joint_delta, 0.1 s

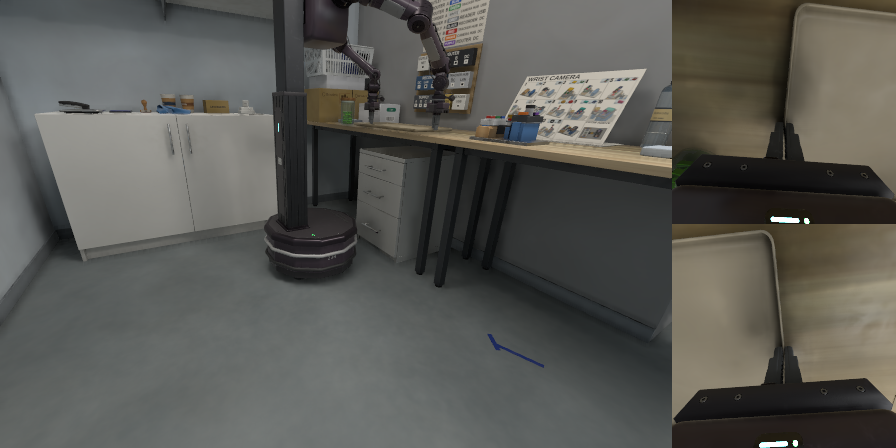R joints 72 24 -114 46 -55 9 -63, 577 -274 774, 0 0 -100, 0 -100 0, 3. L joints 73 26 -115 47 -55 10 -62, 572 283 774, -1 0 -100, 1 -100 0, 3. Torso joints 808. Base. Camera -662 -1427 868, 46 81 -37, 87 -49 2

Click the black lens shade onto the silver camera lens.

R496497499494505501499497 L496495499491502503499497 B500500500
